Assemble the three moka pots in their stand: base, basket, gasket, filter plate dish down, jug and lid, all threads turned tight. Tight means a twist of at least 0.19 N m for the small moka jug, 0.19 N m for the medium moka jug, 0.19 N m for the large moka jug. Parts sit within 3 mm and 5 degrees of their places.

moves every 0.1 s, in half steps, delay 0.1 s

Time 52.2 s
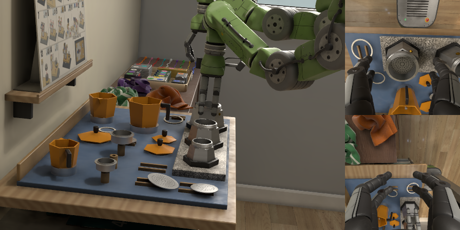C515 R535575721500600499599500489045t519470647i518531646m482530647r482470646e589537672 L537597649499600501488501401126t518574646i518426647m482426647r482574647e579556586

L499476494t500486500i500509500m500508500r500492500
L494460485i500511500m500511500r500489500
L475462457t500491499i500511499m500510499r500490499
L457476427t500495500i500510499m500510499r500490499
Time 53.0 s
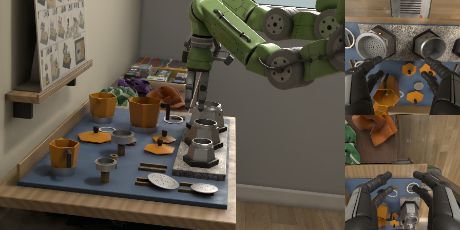C515 R535575721500600499599500489045t519470647i518531646m482530647r482470646e589537672 L525590629499600501488501401089t518555646i518450646m482450646r482551646e577553578

L445508408t500492500i500513488m500513489r500488490
L445510406498500500500t500492500i500513487m500513486r500487485
L445510406t500491496i500505493m500510490r500489489
L444510404t500491492i500504496m500503495r500496494
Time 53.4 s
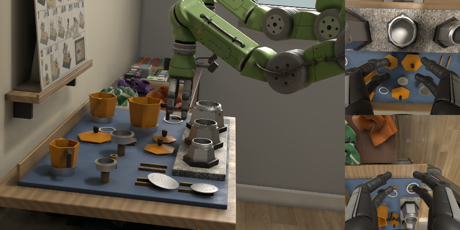C515 R535575721500600499599500489045t519470647i518531646m482530647r482470646e589537672 L513593610499600501488501401061t518545646i518468633m482468634r482533634e576554571

L444510404498500500500t500491488i500503498m500502498r500497498
L445510406t500489488
L443510406t500489497i500507497m500510497r500490497
L443508408t500503503i500501500m500501500r500499500
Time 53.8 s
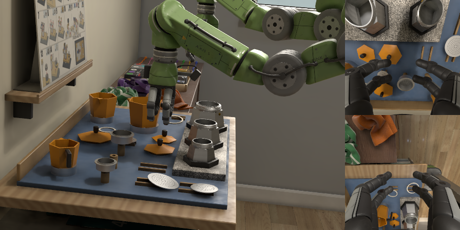C515 R535575721500600499599500489045t519470647i518531646m482530647r482470646e589537672 L501595590500600501488501401044t518532633i518471631m482471630r482529631e571554565

L445508408t500502500
L445508408t500500495r500504501
L445508406t500496495
L445508406498500500500t500493497i500511496m500511496r500489496
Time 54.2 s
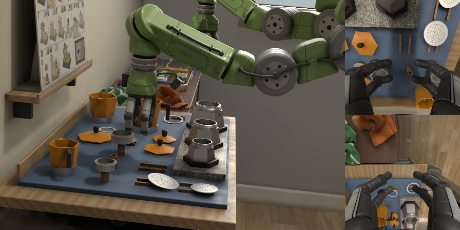C515 R535575721500600499599500489045t519470647i518531646m482530647r482470646e589537672 L488597571500600501488501401043t518531632i518472631m482472630r482528630e564553561

L445510408t500501499i500499500m500499500r500501500
L445510412t500501500
L455512425t500501500r500506502
L465516440
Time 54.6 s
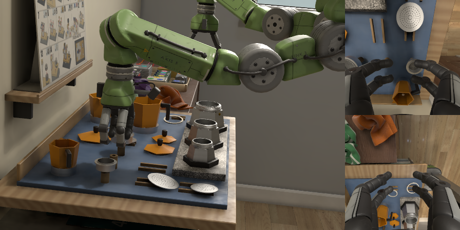C515 R535575721500600499599500489045t519470647i518531646m482530647r482470646e590537672 L477599553501600500487501401041t518530631i518473630m482473630r482527630e554550554

L480520464
L494520487
L502514500
L502506502
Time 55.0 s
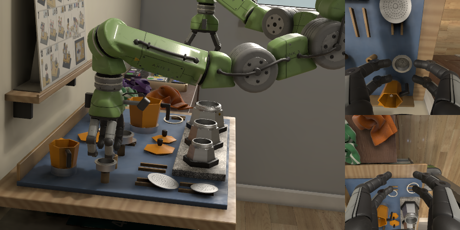C515 R535575721500600500599500489045t519470647i518531646m482530647r482470646e590537672 L473604546500600500488500401041t518529630i518471631m482471630r482529631e549550551

hold
hold
hold
L504512500
L504524500
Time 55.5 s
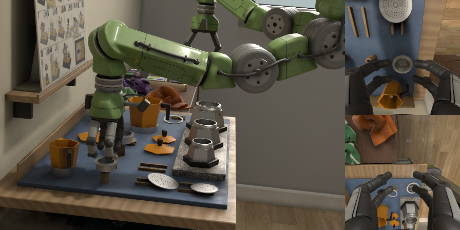C515 R535575721500600499599500489045t519470647i518531646m482530647r482470646e590537672 L473604546500600500487500401041t518529630i518471631m482471630r482529631e550550551

L504526500
L502518500
hold
hold
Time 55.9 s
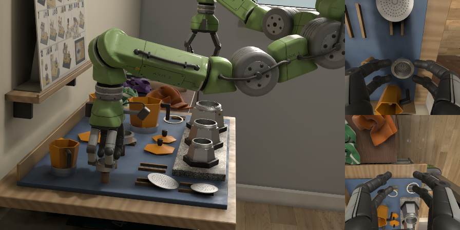C515 R535575721500600500599500489045t519470647i518531646m482530647r482470646e590537672 L473609546500600500488500401041t518529630i518471631m482471630r482529631e550552551

hold
hold
Lt500494500i500505500m500505500r500495500
hold
Li500505500r500495500
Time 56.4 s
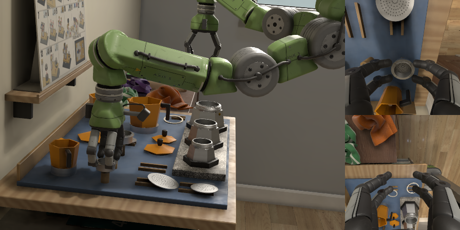C515 R535575721500600499599500489045t519470647i518531646m482530647r482470646e590537672 L473609546500600500488500401036t518525631i518473631m482473630r482527631e550552551

Lt500503500i500505500m500505500r500495500
Li500501500m500505500r500495500
Lt500502499i500502499m500501499r500498499
Lt500498499i500503498m500502499r500497498
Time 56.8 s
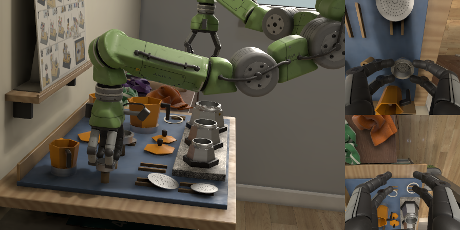C515 R535575721500600499599500489045t519470647i518531646m482530647r482470646e590537672 L473609546500600500488500401034t518527631i518477631m482477631r482523631e550552551

Li500503499
hold
hold
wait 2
L502476500
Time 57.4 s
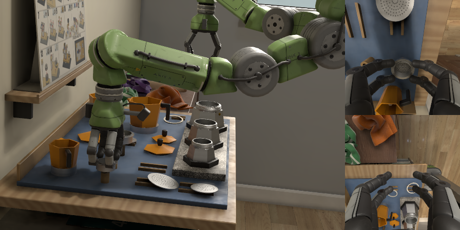C515 R535575721500600499599500489045t519470647i518531646m482530647r482470646e590537672 L473609546500600500488500401031t518525630i518478630m482478630r482522630e550552551

L504450500
L506424501
L515416506
L541434521
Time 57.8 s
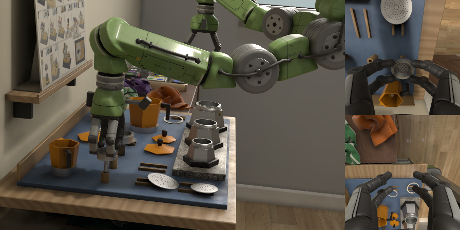C515 R535575721500600500599500489045t519470647i518531646m482530647r482470646e590537672 L473601547500600500487500401031t518525630i518478630m482478630r482522630e550550551

L571464536
L586482544
L588484548
L588486548
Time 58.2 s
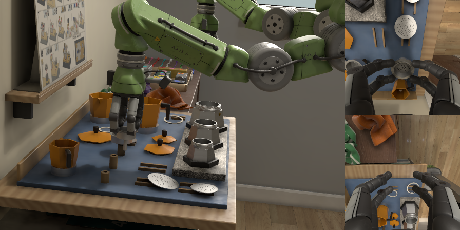C515 R535575721500600499599500489045t519470647i518531646m482530647r482470646e590537672 L485591553499600500488500401031t518525630i518478630m482478630r482522630e560550554

L588488546
L588488546
L588488546
L588486548
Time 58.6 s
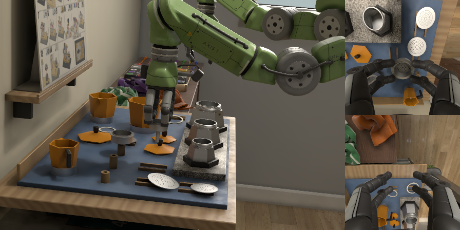C515 R535575721500600499599500489045t519470647i518531646m482530647r482470646e589537672 L503588563499600500488500401031t518525630i518478630m482478630r482522630e576551556

L588488546
L588494546
L582506543
L556532528e549500490
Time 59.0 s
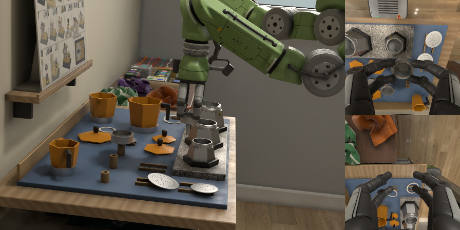C515 R535575721500600499599500489045t519470647i518531646m482530647r482470646e589537672 L521586572499600500488500401031t518525630i518478630m482478630r482522630e592551556

L525556511e529510492
L508556503
L502538500
L502518500
